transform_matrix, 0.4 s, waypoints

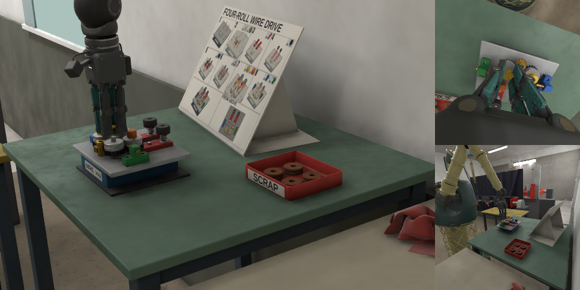R 585 -113 983, 0 0 -100, 35 94 0, 17. Base. Camera -262 -1078 1379, 73 60 -34, 62 -78 -5
matrix: -0.936 0.351 0.003 0.585 0.351 0.936 -0.002 -0.113 -0.004 -0.001 -1.000 0.983; gripper: 0.017
base: 0.000 0.000 0.000

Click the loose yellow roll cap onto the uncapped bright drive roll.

matrix: -0.936 0.351 0.004 0.585 0.351 0.936 -0.002 -0.114 -0.005 0.000 -1.000 0.978; gripper: 0.014
